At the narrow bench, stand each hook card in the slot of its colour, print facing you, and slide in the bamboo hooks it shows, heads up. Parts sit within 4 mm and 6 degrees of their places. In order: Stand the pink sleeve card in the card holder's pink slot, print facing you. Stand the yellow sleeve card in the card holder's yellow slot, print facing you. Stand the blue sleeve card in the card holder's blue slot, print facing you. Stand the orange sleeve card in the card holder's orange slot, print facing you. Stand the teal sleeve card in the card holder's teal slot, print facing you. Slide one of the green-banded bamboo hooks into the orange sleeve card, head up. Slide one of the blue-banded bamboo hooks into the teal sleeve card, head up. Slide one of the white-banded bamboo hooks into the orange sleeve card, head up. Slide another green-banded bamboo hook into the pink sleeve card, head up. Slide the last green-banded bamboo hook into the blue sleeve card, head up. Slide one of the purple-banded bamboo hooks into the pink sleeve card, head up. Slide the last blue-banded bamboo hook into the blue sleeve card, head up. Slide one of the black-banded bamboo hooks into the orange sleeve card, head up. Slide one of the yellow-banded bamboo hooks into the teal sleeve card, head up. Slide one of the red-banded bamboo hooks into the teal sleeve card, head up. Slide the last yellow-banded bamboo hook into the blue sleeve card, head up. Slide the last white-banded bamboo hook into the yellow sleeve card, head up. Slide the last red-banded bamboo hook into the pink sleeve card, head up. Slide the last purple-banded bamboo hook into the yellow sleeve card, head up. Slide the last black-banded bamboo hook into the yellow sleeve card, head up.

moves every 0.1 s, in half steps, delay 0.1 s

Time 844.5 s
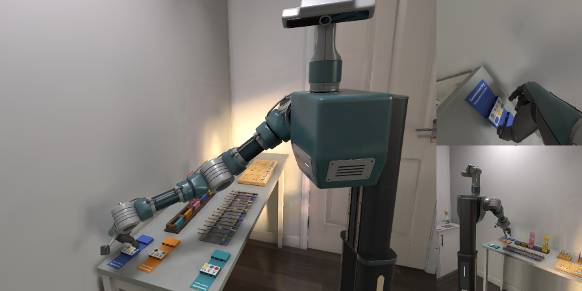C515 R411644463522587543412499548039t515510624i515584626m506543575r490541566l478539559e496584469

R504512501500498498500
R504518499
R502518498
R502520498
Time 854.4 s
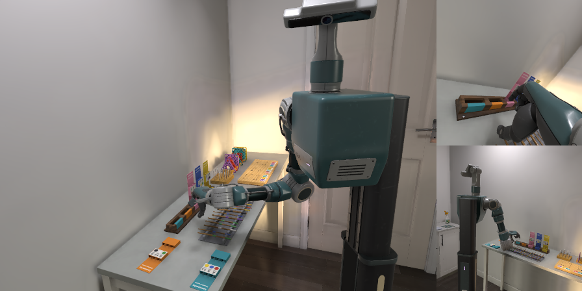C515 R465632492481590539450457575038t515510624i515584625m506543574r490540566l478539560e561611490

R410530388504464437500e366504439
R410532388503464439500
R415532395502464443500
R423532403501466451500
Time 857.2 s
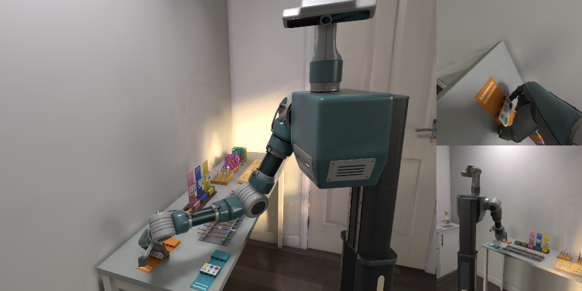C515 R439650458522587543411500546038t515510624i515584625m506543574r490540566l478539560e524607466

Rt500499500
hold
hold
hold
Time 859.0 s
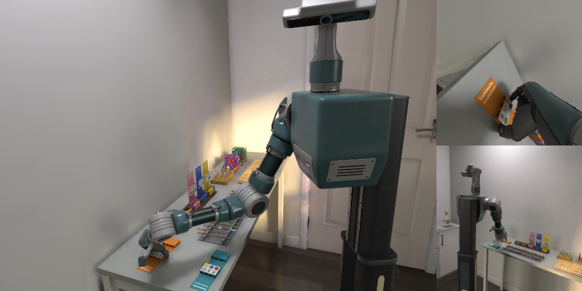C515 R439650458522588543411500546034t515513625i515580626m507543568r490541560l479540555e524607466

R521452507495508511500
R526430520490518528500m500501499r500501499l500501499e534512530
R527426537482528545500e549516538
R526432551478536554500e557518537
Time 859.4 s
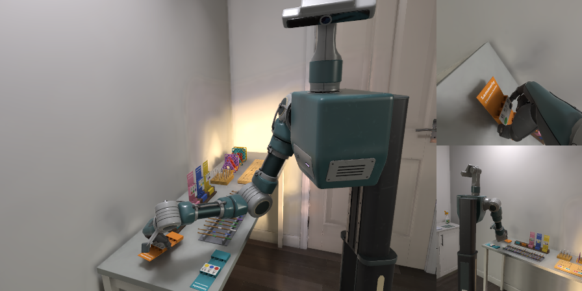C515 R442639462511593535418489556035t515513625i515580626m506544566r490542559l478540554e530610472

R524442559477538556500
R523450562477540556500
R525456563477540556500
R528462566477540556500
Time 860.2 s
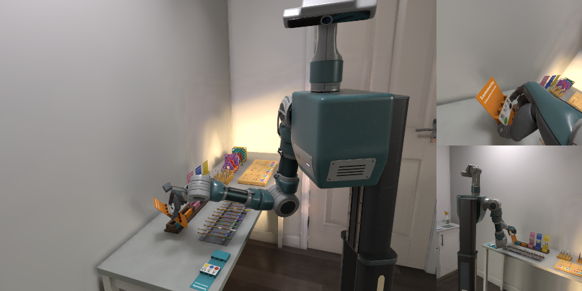C515 R450622489450586514480473594035t515513625i515580626m506544566r490542559l478541554e556615478

R533478581480544555500e550496523
R535482584480544555500e546498506
R536486586480544553500e540502495
R532494585481542549500t499506499e529500500
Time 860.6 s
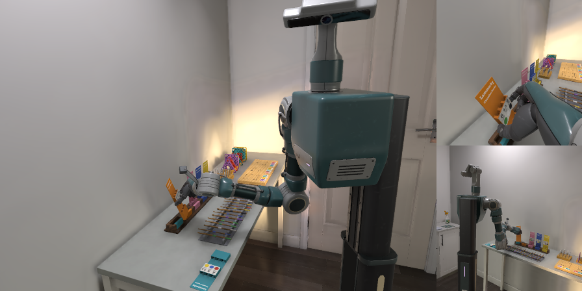C515 R456617509425562523521490597035t515513625i515580626m506544566r490542559l478541554e566614480

R525498583484538544500e516498502
R510504568491528531500e503498503
R498508547494516517500
R493506523
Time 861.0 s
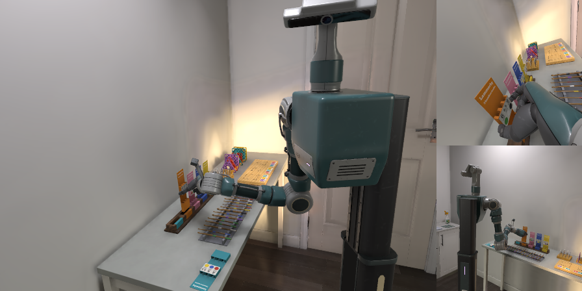C515 R458618521420550532538501593035t514513624i515580626m506544566r490542559l478541554e567614481

R496500507500502502500
hold
hold
hold
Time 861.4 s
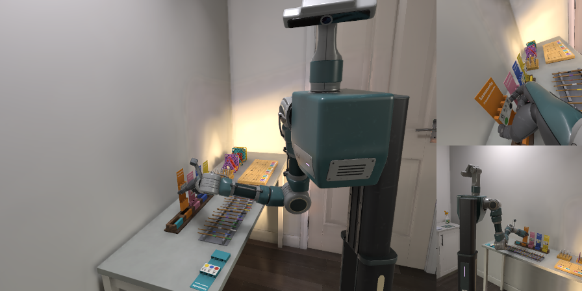C515 R457618522419549533539502592035t514513624i515580626m506544566r490542559l478541554e567614481

R502500498
hold
R502502498502502500500
R501506496503506503500
R501512494503506503500t502506500
R501516494502504502500
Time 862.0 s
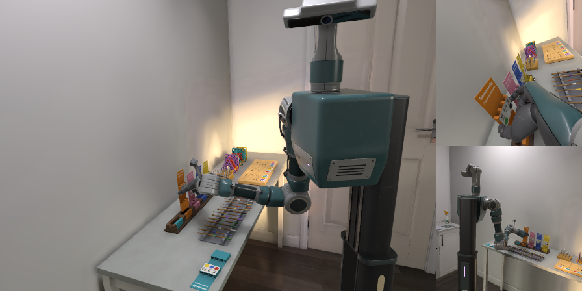C515 R457620522420548536541501591035t514513624i515580626m506544566r490542559l478541554e566614479

R503518497
R502522498e503498513
R502526498e506496520
R502526500e505496515
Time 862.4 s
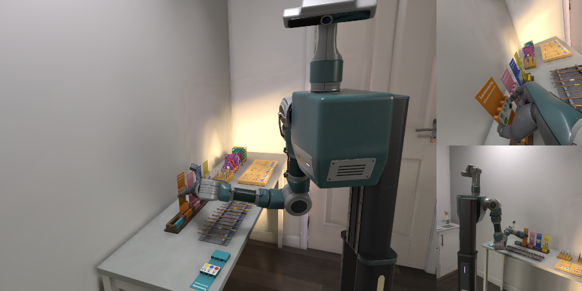C515 R457623522420548536542501591035t516513624i515580626m506544566r490542559l478541554e567614481

R502524498t500506500
R502518498
R503512497
R500506498
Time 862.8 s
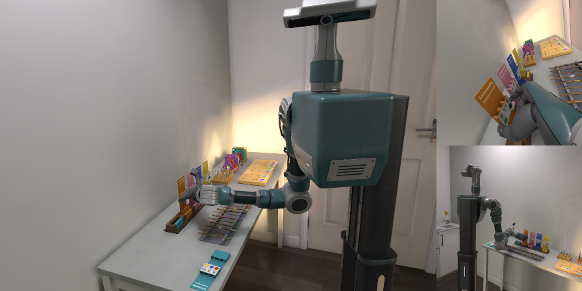C515 R457628522420548536542501591035t515513625i515580626m506544566r490542559l478541554e567614481

R500502498
hold
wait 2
R502498498t500503500i501496500
Rt500501500i500499500
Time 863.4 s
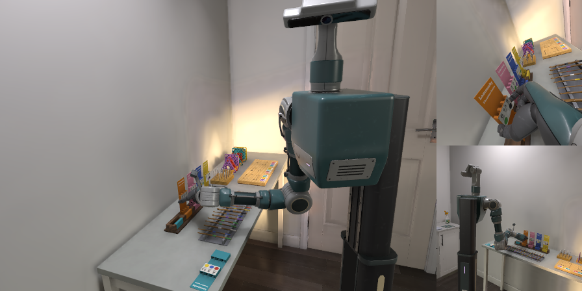C515 R457629522420548536542501591037t515511625i515582626m506544566r490542559l478541554e567614481

Rt500499500i500501500
Rt500499500i500502500
Rt500498500i500502500
Ri500502500
hold
Rm500499503r500500502l500500502
R510498494m500499505r500498503l500500503
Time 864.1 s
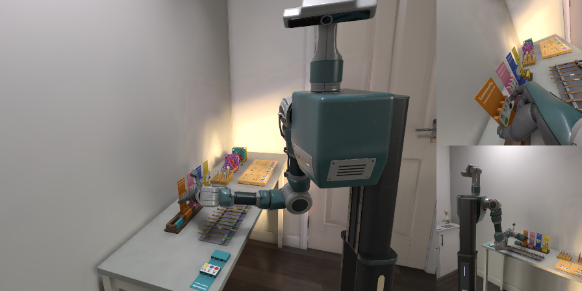C515 R457629522420548536542501591039t515510625i515583626m506544566r490542559l478541554e567614481

R531500482503498497500m500500506r500498504
R557504464507492489500m500500505r500498503
R579512440515484477500r500500502l500500502e580488499
R584518418522478466500r500500502e585482503
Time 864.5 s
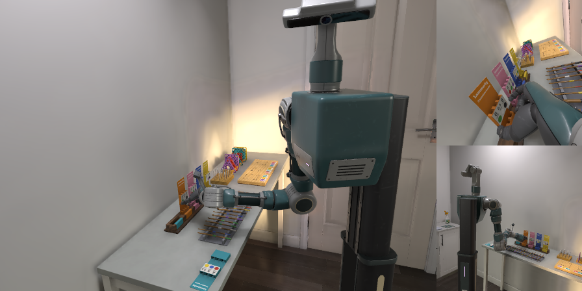C515 R464629517421551535539497592039t515510625i515583626m506544573r490539564l478541557e577613480

R577520402526472455500e572482500
R563520393526470448500r500501502l501498502e550484507
R549518390524468446500e526490510
R536516395522468446500l500499501e505496513
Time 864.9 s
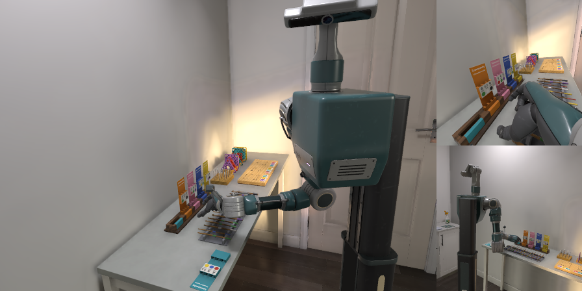C515 R479634498434568531515472595039t515510625i515584626m506543574r490540566l479539559e588610481

R525514399519466443500e489504506
R518512402517466442500e479508495
R511510404517466442500e471512481
R509510406515466444500l501500500e465514472
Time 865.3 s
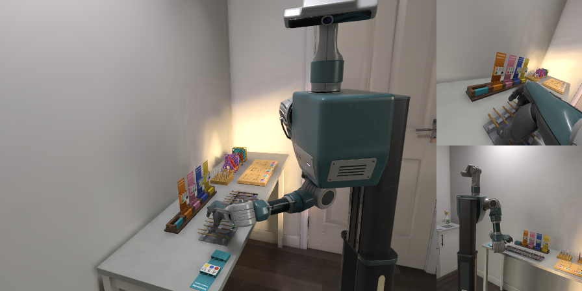C515 R486637478457586529480460589039t515510625i515584626m506543574r490541566l478539560e585611479

R504510409515466444500e458516468
R501508412513464443500e452516465
R497508413513462443500e448516460
R495510413513462443500
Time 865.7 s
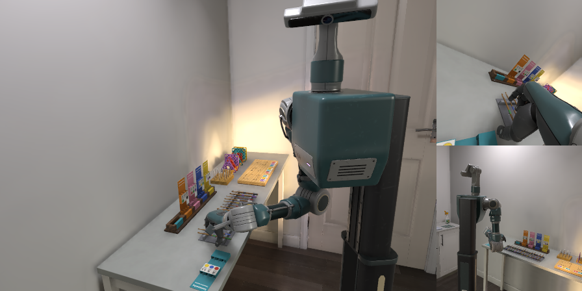C515 R487639460485594531445466576039t515510625i515584626m506543574r490541566l479539560e576614472

R493510412513462443500e446512439
R490510416512464447500
R488512424508468453500
R491514439509472461500
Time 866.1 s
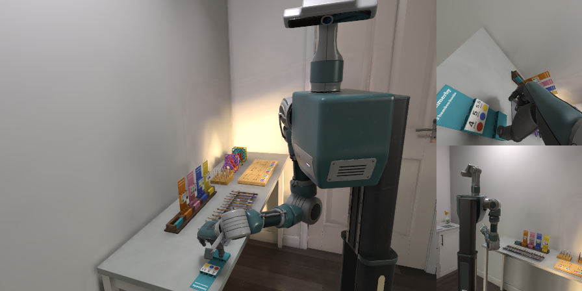C515 R487642443512591539418487556039t515510625i515584626m506543574r490541566l479539560e565616460

R493516456506480473500
R498514473503488484500
R501508488
hold
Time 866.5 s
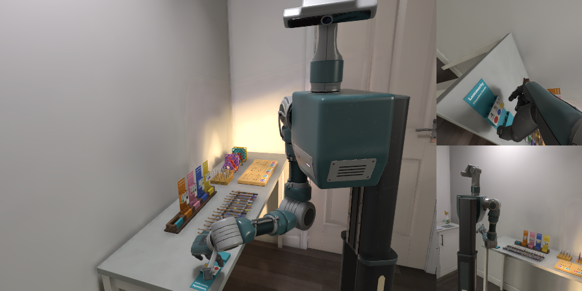C515 R486644436522587544411500545039t515510625i515584626m506543574r490541566l479539560e560616456

hold
hold
hold
R500506500
R500512500
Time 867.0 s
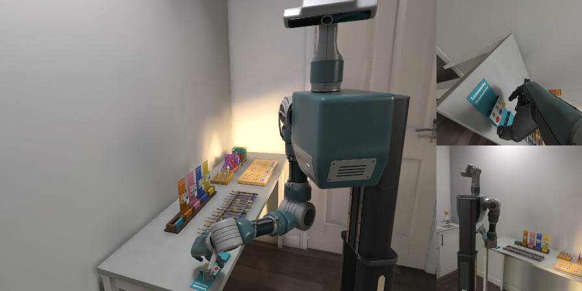C515 R486645436522587544411500545039t515510625i515584626m506543574r490541566l479539560e561616456

R500518500
R502518498498500500500
R502518498
R502516498
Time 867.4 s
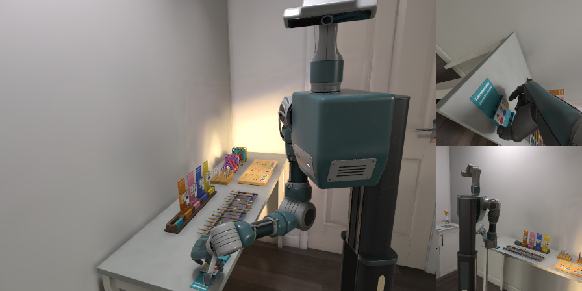C515 R486649436522587543411500545039t515510625i515584626m506543574r490541566l479539560e561616456

R500512498
R500508498
hold
hold
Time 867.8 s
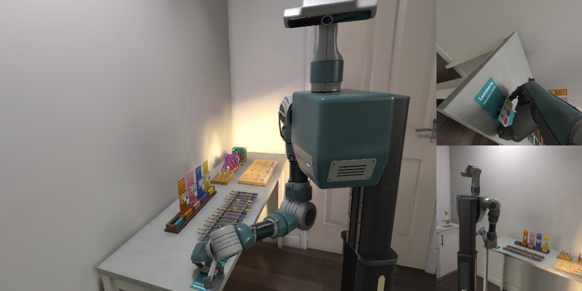C515 R486650436522587543411500545038t515510625i515583626m506543574r490541566l479539559e562616456

hold
Rt500505500i500496500m500500499r500500498l500500499
Ri500495500m500500497r500500497l500500497
Rt500506500i500495500
Rt501506499i501495499m500500497r500500497l500500497
Ri501495499m500500497r500500497
Ri500494499m500500497l500501498
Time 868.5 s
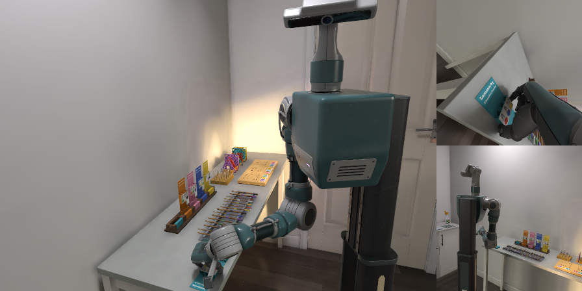C515 R486650436522587543411500545034t515513624i515581625m507544570r491540562l479539556e562616456

Rt500505500i500494500m500500497r499501498
Rr499501498l500501498
R495486503499504504500m500501498
R484460507498510510500e483500504
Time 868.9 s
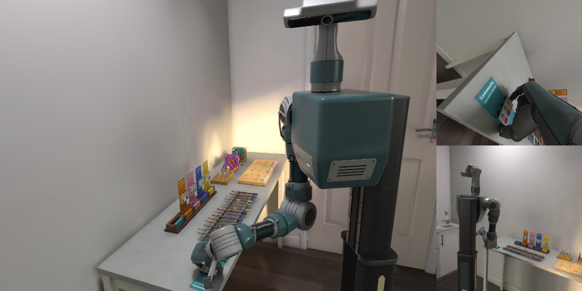C515 R485650436522588543411500546034t515513624i515580625m507544567r490541560l478540554e561616456

R467440517495520523500e471500510
R455434529491532539500e474500508
R450438542491542551500e483500504
R453444547489544557500
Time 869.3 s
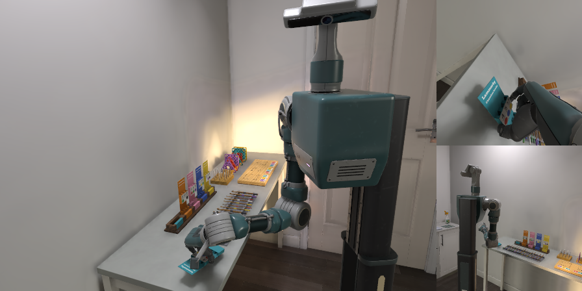C515 R475637442505594534428480566035t515513624i515580625m507545566r490541559l478540553e557616457

R456452550489544559500
R460458552489544559500e498500510
R463462557487542559500e493500521
R465464564487540561500e496500526
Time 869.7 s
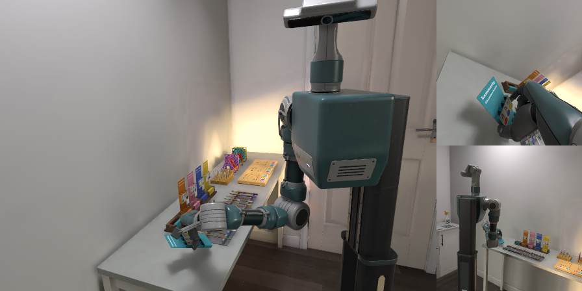C515 R467629452480594528458466584035t515513624i515580625m506545566r490541559l478540553e556616459

R468468569487540561500e503500521
R471470574486538562500e506500518
R472472580484536562500e508500520
R476474589482536562500e508500530
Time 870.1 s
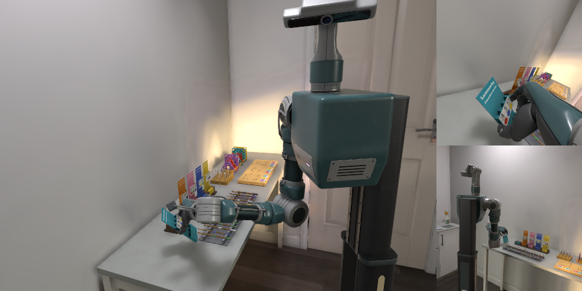C515 R459623467450582528497466594035t515513624i515580625m507545566r490541559l478540553e557616464

R478476600478534563500e500496557
R482480611476532562500e495490585
R483484615475530558500e501488580
R485490612477526550500e506490555
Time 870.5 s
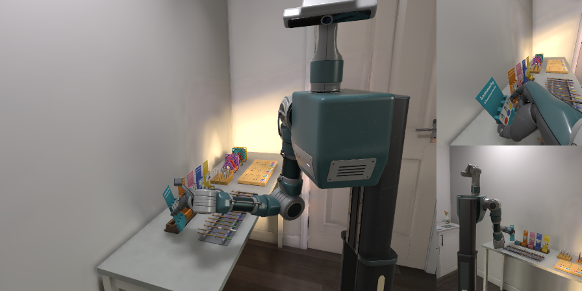C515 R453618489426560530529488595035t515513624i515580625m507545566r490541559l478540553e557615477

R486498589482518535500e508498520
R484504562489510520500e500500502
R487504532t499506500
R493502511500502502500
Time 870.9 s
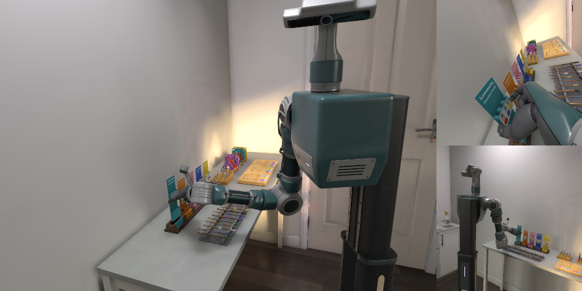C515 R449618503419550532538502592035t515513625i515580625m506545566r490541559l478540553e557614480

R500500500
hold
hold
hold
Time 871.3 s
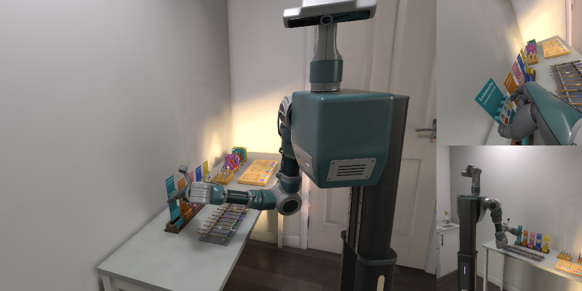C515 R449618503420550533539502592035t514513625i515580626m506545566r490541559l478540553e557614480

hold
R503504497501502504500
R501510494
R501516494
R503516497500500502500
